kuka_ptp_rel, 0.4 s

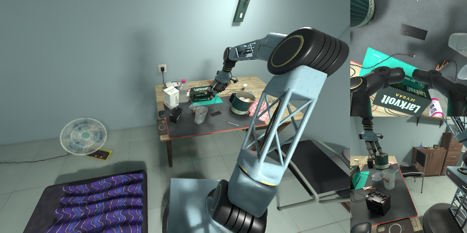R joints 27 36 27 82 -15 68 -124, 790 -114 938, -3 3 -100, -59 80 4, 11, tips 0 -18 158, 30 124 157, 0 16 160, -30 124 157. Torso joints 347. Base. Head 2 48. Camera 19 206 1497, 67 2 -74, 3 -100 0

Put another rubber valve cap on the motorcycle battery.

PTP_REL {A1 -0.17, A2 1.24, A3 -6.41, A4 9.31, A5 2.24, A6 -11.77, A7 -1.41}
SET_torso({t1 1.1})
